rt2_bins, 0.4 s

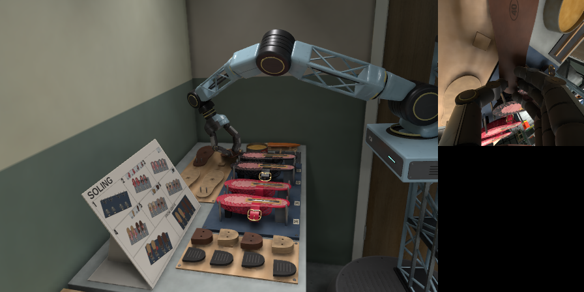R 710 -241 89, -48 10 -87, -84 -34 42, 21, tips 0 -20 174, 30 14 176, 0 24 179, -30 13 176. Camera 593 1146 604, 12 -94 -33, -99 -10 -6

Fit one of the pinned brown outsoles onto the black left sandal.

0 127 128 141 128 128 128 246 128 129 129 128 127 128 128 128 128 128 128 128
